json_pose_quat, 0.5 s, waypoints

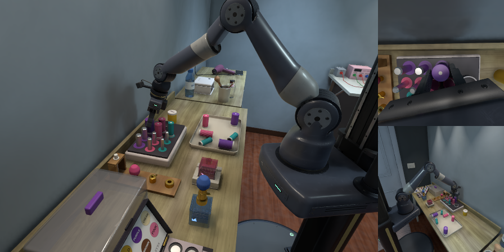R 565 -314 899, 29 -4 -95, -11 -99 0, 45. Base. Camera 527 545 1344, -13 -87 -48, -99 13 4
{"arm": {"position": [0.565, -0.314, 0.899], "rotation": [0.011, 0.987, -0.054, 0.150], "gripper": 0.045}, "base": [0.000, 0.000, 0.000]}

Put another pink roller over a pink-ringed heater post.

{"arm": {"position": [0.561, -0.315, 0.930]}}
